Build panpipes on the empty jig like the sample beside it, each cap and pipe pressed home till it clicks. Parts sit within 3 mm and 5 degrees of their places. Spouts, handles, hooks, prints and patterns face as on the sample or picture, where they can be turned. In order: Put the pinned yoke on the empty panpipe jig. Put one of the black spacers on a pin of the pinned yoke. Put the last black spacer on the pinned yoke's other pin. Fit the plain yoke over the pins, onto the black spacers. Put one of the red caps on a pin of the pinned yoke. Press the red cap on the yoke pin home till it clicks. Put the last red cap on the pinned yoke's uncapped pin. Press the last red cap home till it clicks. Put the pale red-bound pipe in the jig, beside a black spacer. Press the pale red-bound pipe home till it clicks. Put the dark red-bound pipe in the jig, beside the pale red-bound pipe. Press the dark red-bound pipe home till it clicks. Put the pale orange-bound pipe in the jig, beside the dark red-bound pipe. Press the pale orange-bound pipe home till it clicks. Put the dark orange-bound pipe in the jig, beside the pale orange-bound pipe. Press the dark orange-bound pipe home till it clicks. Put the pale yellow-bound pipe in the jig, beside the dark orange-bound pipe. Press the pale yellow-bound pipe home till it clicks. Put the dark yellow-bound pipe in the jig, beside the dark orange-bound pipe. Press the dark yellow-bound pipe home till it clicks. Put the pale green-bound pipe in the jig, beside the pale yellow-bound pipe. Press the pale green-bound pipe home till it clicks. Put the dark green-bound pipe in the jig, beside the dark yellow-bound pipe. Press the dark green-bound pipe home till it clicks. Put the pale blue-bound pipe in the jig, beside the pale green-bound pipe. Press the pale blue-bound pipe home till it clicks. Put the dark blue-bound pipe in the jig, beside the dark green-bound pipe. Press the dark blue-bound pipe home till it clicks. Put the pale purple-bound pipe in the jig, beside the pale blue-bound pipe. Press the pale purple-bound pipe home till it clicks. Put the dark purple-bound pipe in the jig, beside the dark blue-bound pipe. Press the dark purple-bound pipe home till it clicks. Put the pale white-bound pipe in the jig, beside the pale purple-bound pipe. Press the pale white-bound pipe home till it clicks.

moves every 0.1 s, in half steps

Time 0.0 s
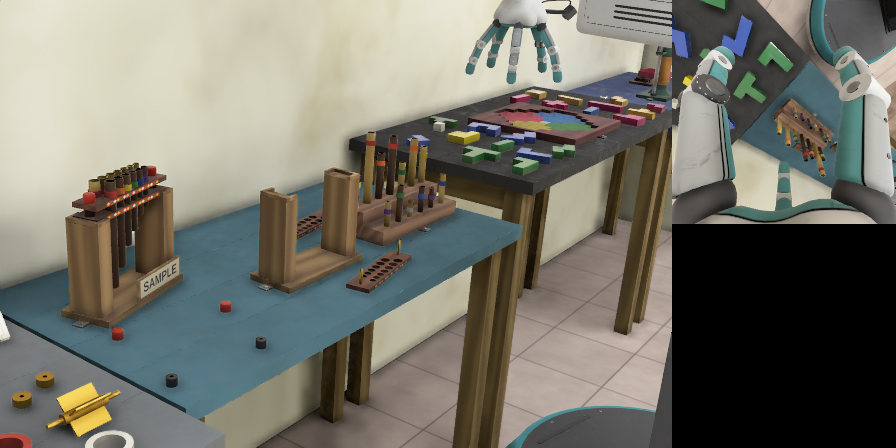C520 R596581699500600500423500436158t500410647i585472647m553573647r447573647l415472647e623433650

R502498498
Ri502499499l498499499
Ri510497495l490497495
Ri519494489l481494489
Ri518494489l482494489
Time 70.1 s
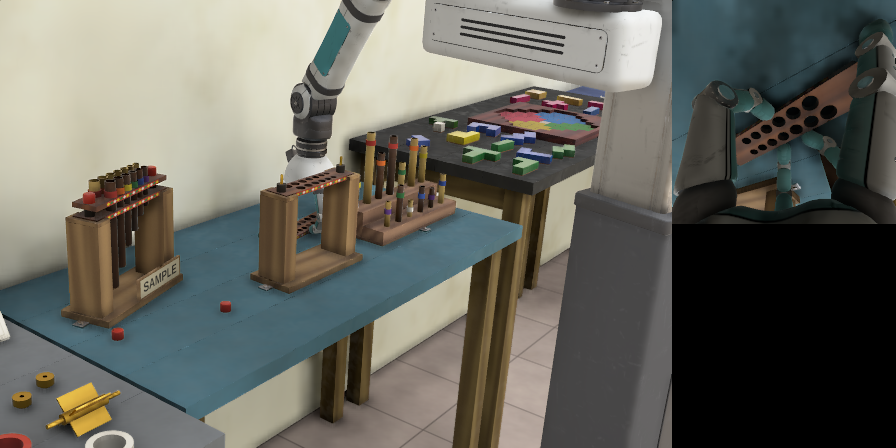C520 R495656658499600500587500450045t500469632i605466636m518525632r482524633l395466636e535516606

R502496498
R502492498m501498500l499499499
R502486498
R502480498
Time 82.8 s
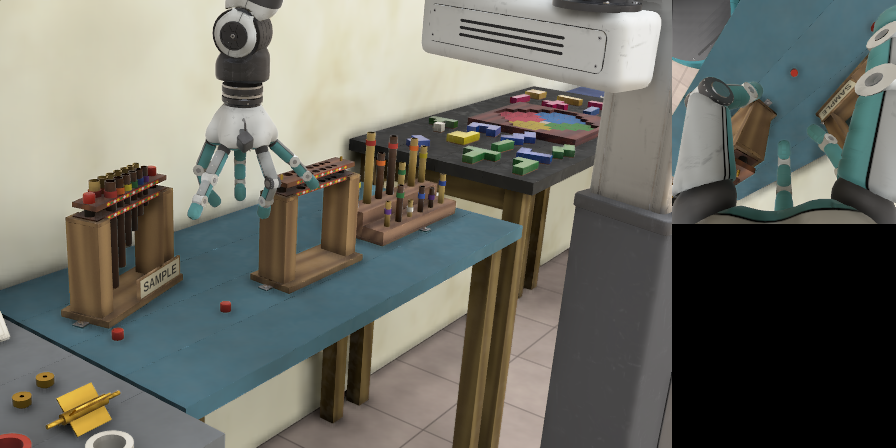C520 R471615568500600501431500572068t500450647i613464629m522531647r478531647l387464629e513458557

R482546471t500511500m493490500r507490500
R485548474500502502500t500511500m493490500r507490500
R488552479500502500500t500511500m493490500r507490500
R493556486t500511499m496495499r504495499
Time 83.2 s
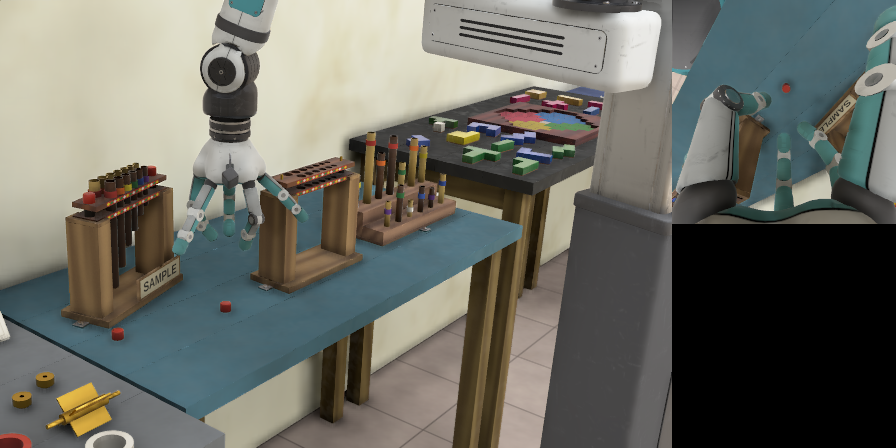C520 R467627563500600501432500573041t500464647i613464629m514520647r486520647l387464629e507468554

R497556493t500512499m497496499r503496499
R502558498t500512500
R502558500t500502500
R502556500t500501499i497501503m497496499r503496499l504501503
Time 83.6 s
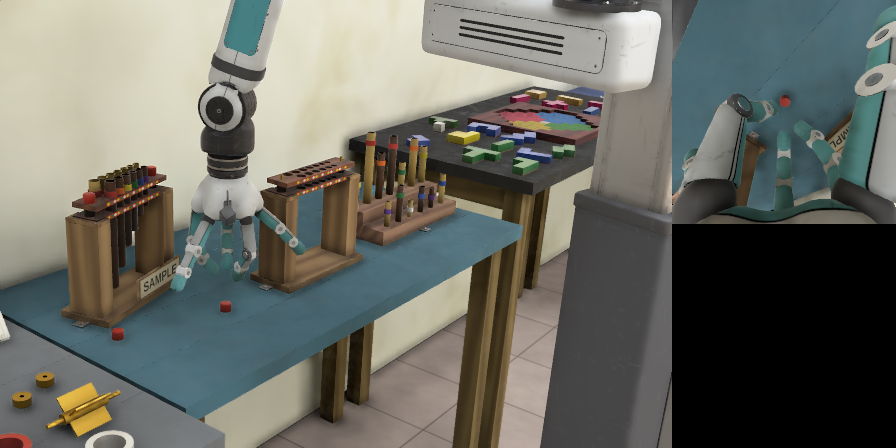C520 R467640562500600501432500573030t500474646i613464629m513517646r487517646l387464629e503480554

R502548500t500501500i500499500m500499500r500499500l500499500
R502534500t500504500i500500499l499500500
R502516500
Rt500500501m500501500r500501500
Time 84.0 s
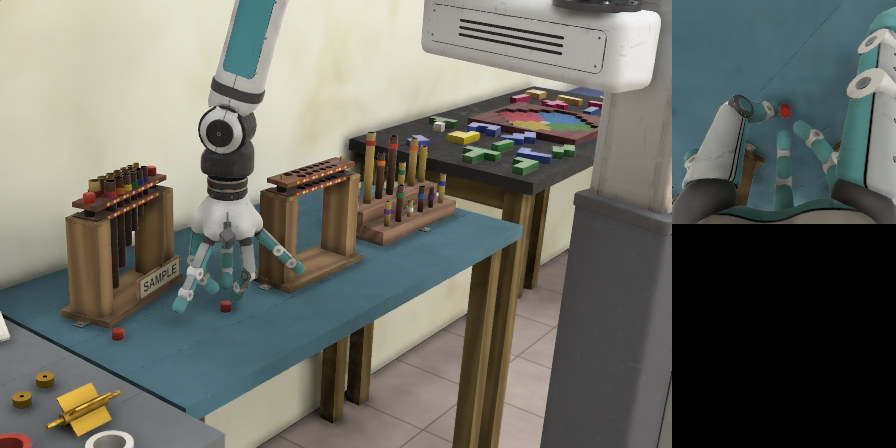C520 R467647562500600501432500573026t500477646i611464631m512516646r488516646l387463629e502488555

Rt500502499i501500499m498498499r502498499l502500502
R502496498t500502500i503499497m500501500r500501500l499499499
Rt500503499m499499500r501499500l499499499
Rt500503499i501500499m499499499r501498499l501501501
R502496500t500500501i504499496m501501501r499501501l499500499
Rt500500501
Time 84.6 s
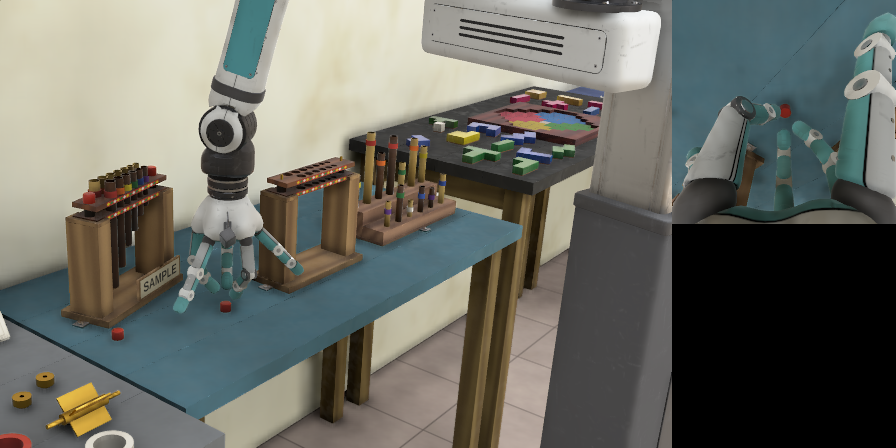C520 R467646562500600501432500573023t500480646i608465634m511515646r489515646l389464631e502488555

Ri506498494r499502501
R502498498i504498496
hold
Ri504499496
R502508498
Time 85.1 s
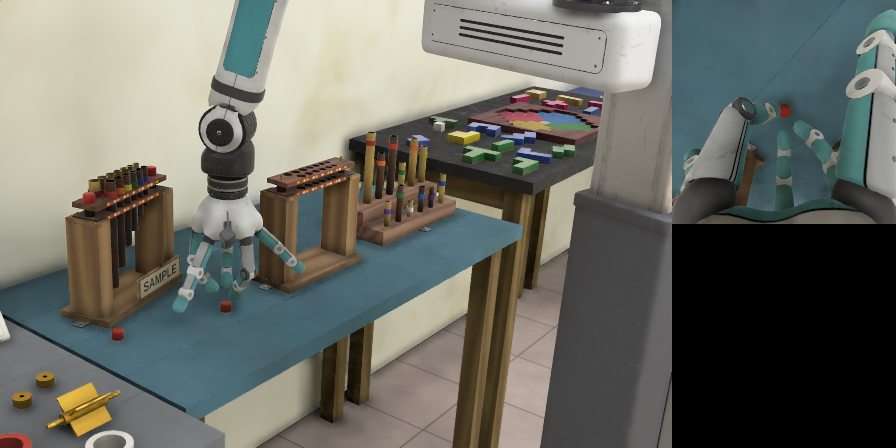C520 R467646562500600501432500573026t500479647i610464632m512517647r488517647l387463629e502488554

R501520496
R501526496
R500524498t500501500i503499497m499499500r501499500
R502516498t500505500m497496500r503496500
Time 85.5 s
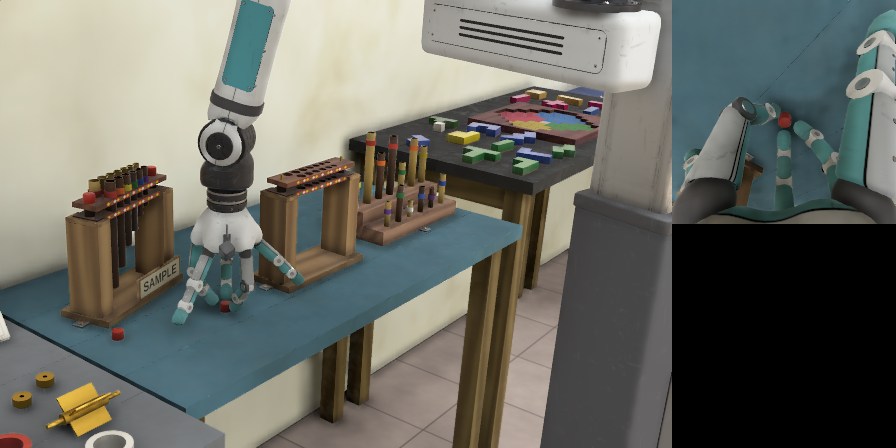C520 R467652561500600501432500573025t500479647i610465632m512517647r488517647l387463629e501493554

R502506500t500505500
R502500500t500505500m497495500r503495500
Rt500506500m496495500r503495500
Rt500505500m496495500r503495500
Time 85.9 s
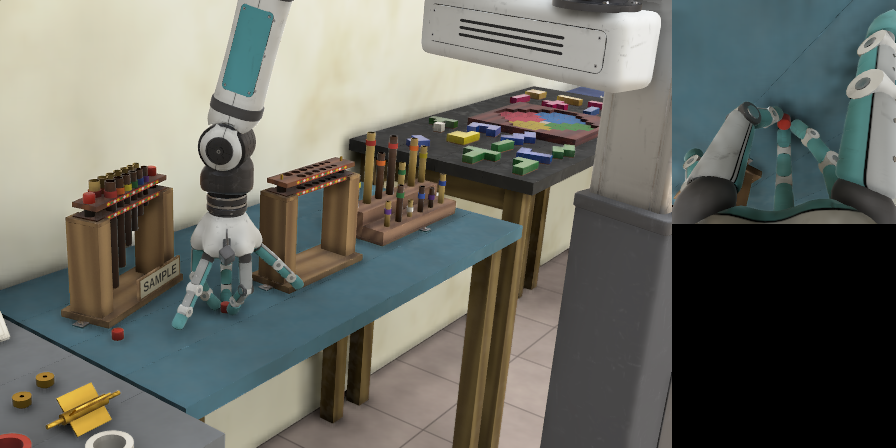C520 R467653561500600501432500573015t500485647i610465632m509513647r491513647l387463629e501494554

Rt500502498m498498498r502498498
Rt500506496i501499499m496495496r504495496l503501503
Rt500511493i498500502m495492494r506492494l506502505
Rt500512493i495501504m494492494r506492494
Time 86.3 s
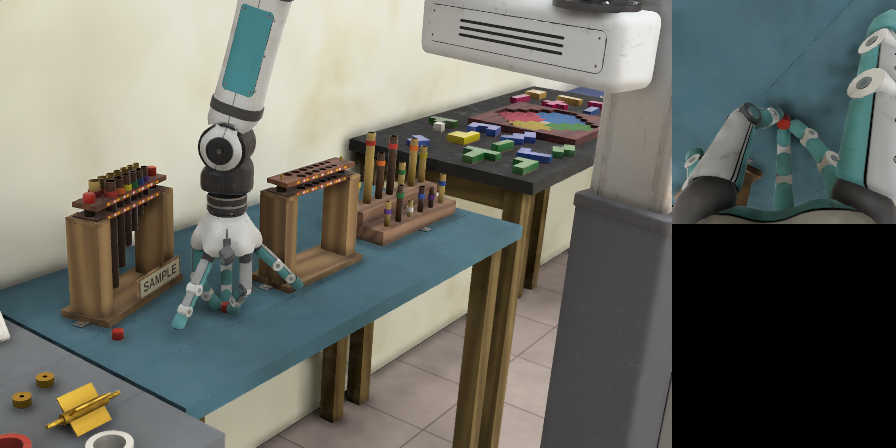C520 R467653561500600501432500573013t500485647i610464632m508512647r491511647l389464631e501494554

Ri493502506l506502505
R502490500i494502505l506502505
R502470500i494502505l506502505
R502446500t500510494l506502504
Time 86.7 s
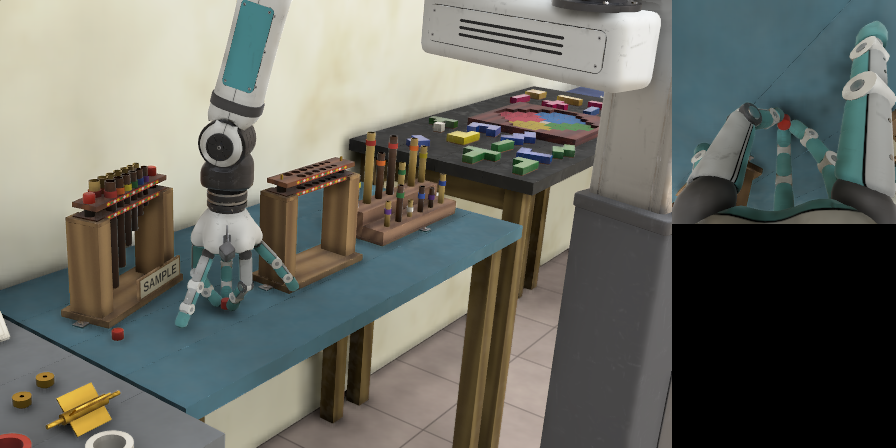C520 R467650561500600501432500573012t500486646i603466638m508512647r492511646l396466637e501491554

R502418498l506502504
R502396500l506502504
R504388501m495492495l507502504
R510394510
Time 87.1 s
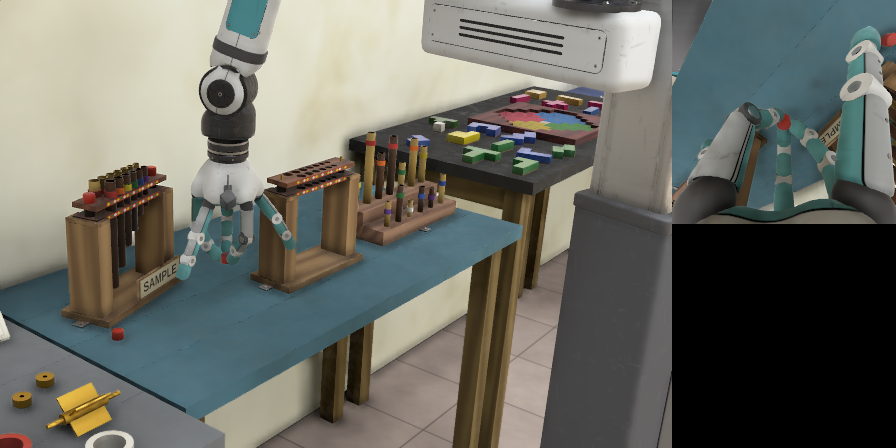C520 R467629562500600501432499573012t500486646i600467640m508512646r492511646l403469642e505472553

R524406532498498500500
R540418552498496500500l503501502
R551430565500494498500l503501502
R555438572500494498500
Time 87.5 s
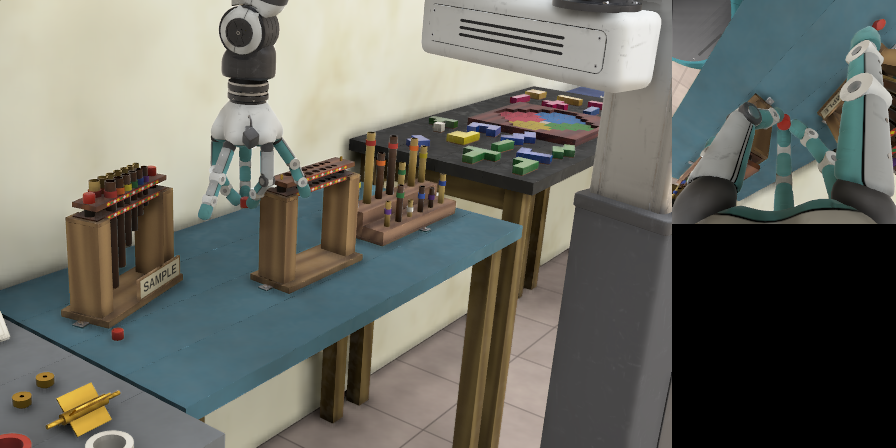C520 R474611572500600500430500571012t500486646i600467640m508512646r492511646l408470644e515455559

R557444576500494500500l501500500
R558448579500494500500
R560454579500494498500
R562460582500494498500l501501500
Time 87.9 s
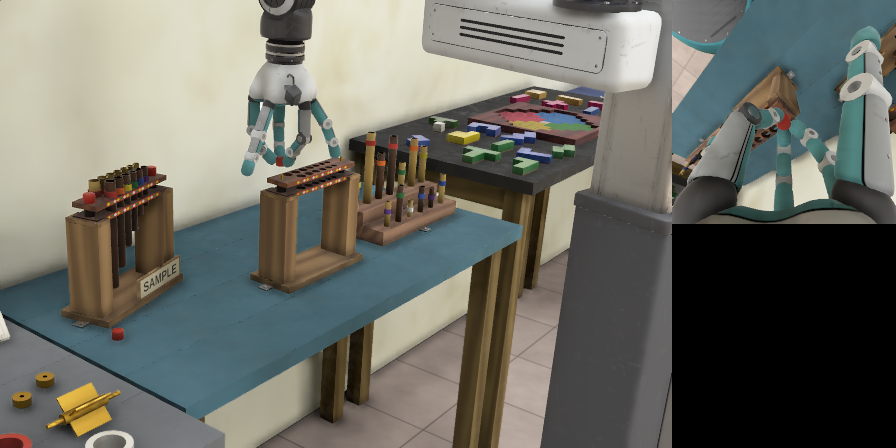C520 R487600589500600500427500568012t500486646i600467640m508512646r492511646l409470644e526445569

R561462584502492500500
R563464584502492500500
R563466584500494498500
R562480580500494498500
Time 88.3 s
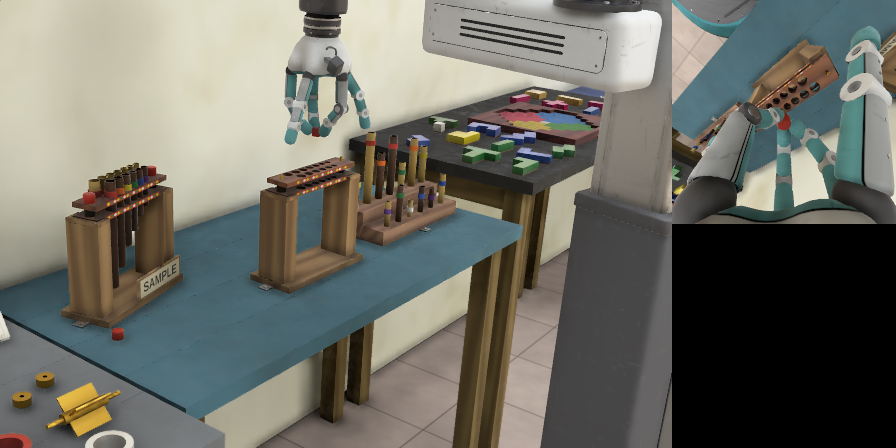C520 R500592608500600500423500564012t500486646i600467640m508512646r492511646l410471645e538440577

R557516574502494500500
R546544560502494500500
R527550535
R510540512
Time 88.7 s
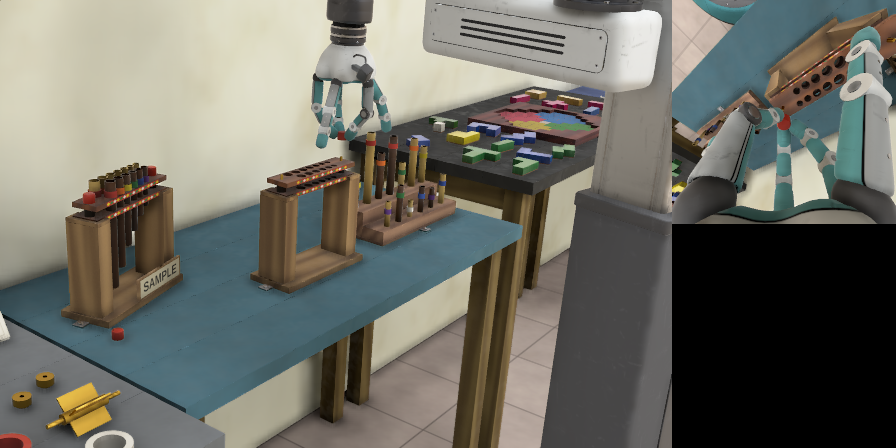C520 R509599621500600500420500561012t500486646i600467640m508512646r492511646l410471645e541445587

R504520501
hold
hold
R502500500m496491494l501500500
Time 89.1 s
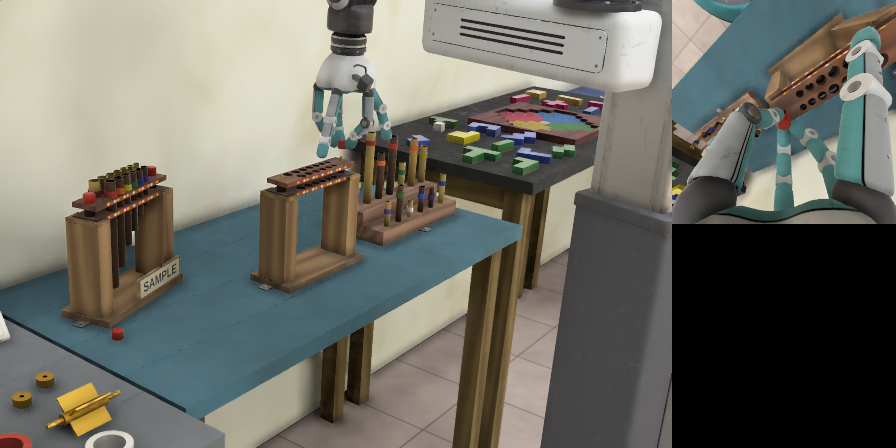C520 R510602621500600500420500561012t500486646i600467640m508512646r492511646l410471645e540447588

R502504500
R502508500
R500510500
R500510500
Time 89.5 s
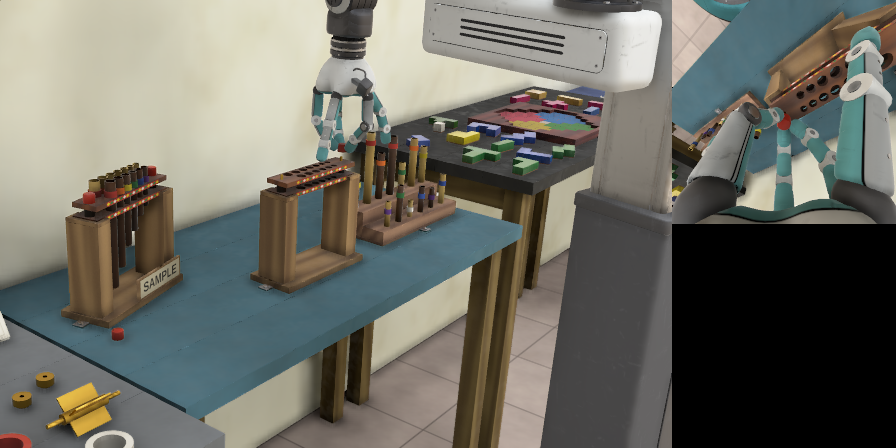C520 R509604621500600500420500561012t500486646i600467640m509511646r492511646l412472645e539449589

R502508500m495492495
R502508500
R502510500
hold
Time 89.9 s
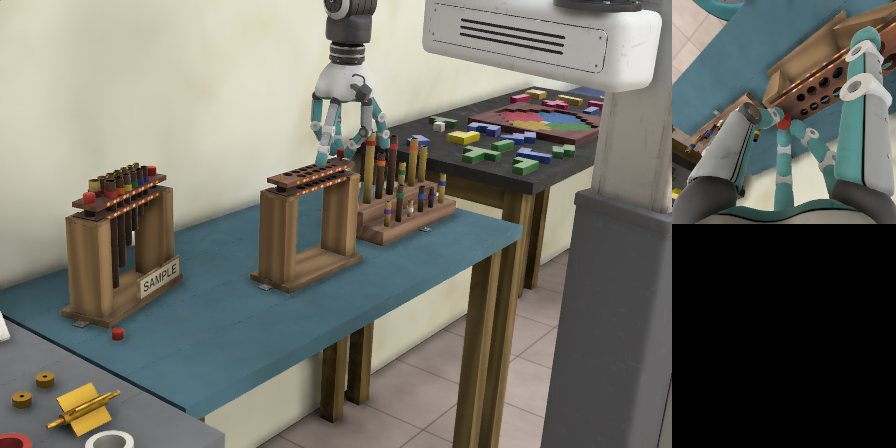C520 R509606621500600500420500561012t500486646i600467640m509511646r492511646l412471645e538451590

R502502498
hold
hold
Rm495493496r504493496
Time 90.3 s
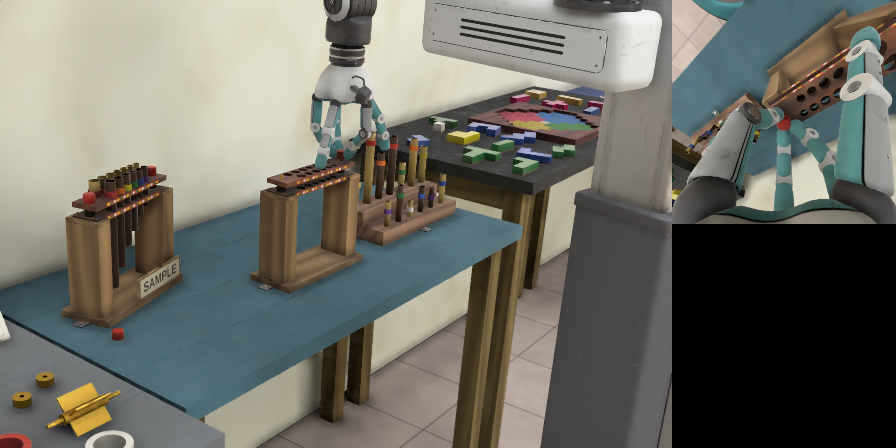C520 R509606621500600501421499561012t500486646i600467640m509511646r492511646l412471645e538451590

Rt500505497m498497498r502497498
R504502499t500499500m500499500r501500500
Rm501500500r500501500
Rt500499500m501500500
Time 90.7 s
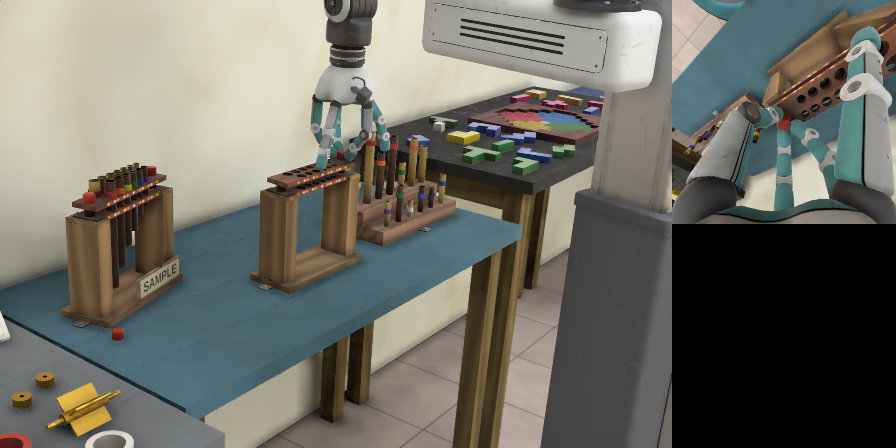C520 R509607621500600500420499561014t500485646i600467640m509512646r492512647l412471645e538451590

Rt500499500m501501500r499500500
Rt500498500i502500499r499501500l497499499
Rt500497500m502503499r498503499
R502498500r498503499
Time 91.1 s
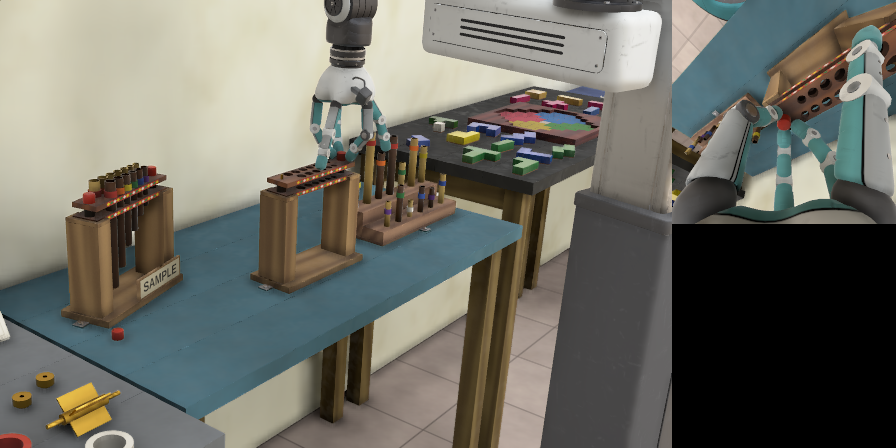C520 R509607621500600500420500561019t500482647i602467639m511513646r490514647l409471644e538451590

Rm501502500
Ri505498496l492497495
Ri504498496r499500501l486495491
Rt500499500l484495490
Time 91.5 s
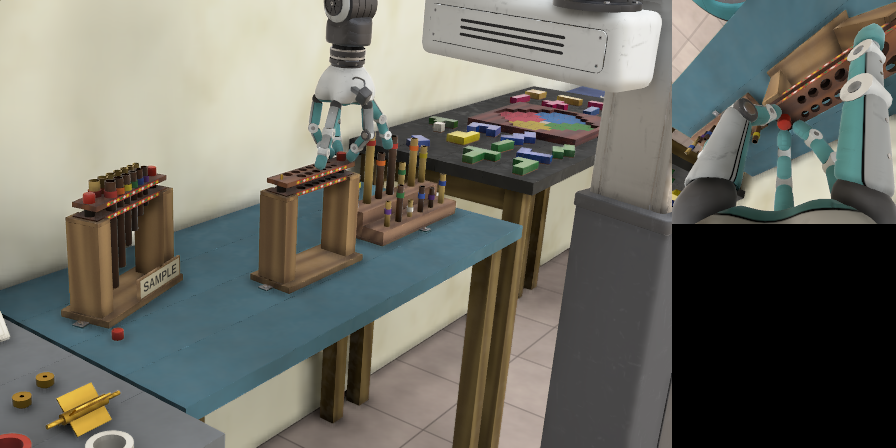C520 R509607621500600500420500561023t500481647i603467638m512515646r489516646l403469641e538451590

Ri504499497l487496491
R502498500i511497490m500501500l492497494
Ri511497490l495498495
Ri508497493l496499497
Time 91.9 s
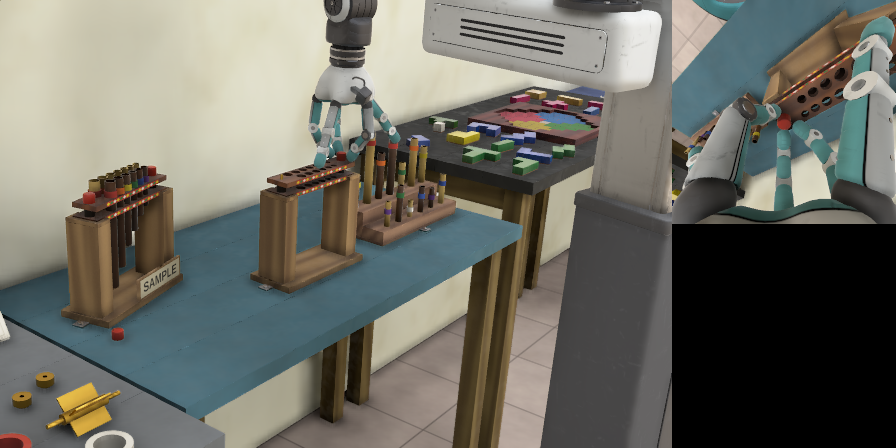C520 R509607622500600500420500561024t500480647i608465634m512516646r488516647l390464631e538451590

R502490500t500497500i506498494m502503500r498503500
R500476502t500493500i504499496m504506500r496506500
R487474511t500490500i503499497m506508500r494508500
R470484526t500491500i502499498m506508500r494508500
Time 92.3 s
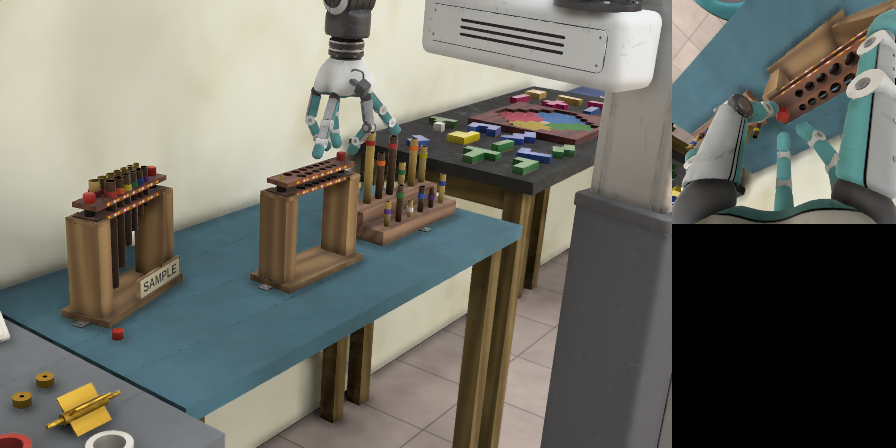C520 R508603623500600501421499561035t500474647i610465632m515520646r485520647l387464629e539449589

R469496528t500494500
R482502516i503499497
R495506505
R500510500500500500500
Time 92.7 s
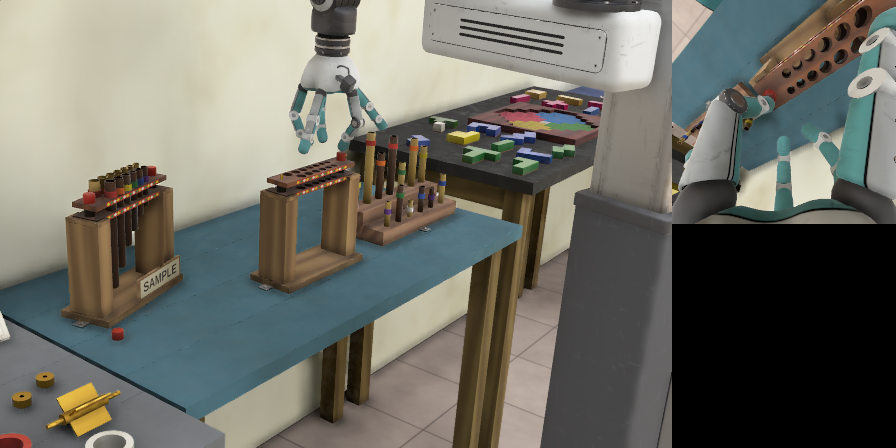C520 R503604627500600500420500561048t500468647i611464631m519526646r481526647l387464629e537452590

R502514498
R505522497
R505524497t500498501
Rt500496503
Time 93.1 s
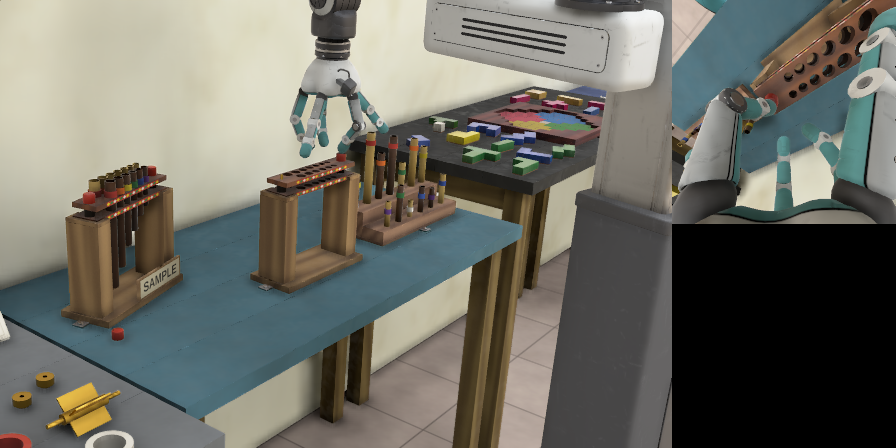C520 R504605626501600499420501561045t500472644i611464631m519526646r481526647l387464629e536453591

Rt500494504
Rt500493505
hold
R500510500t500492505
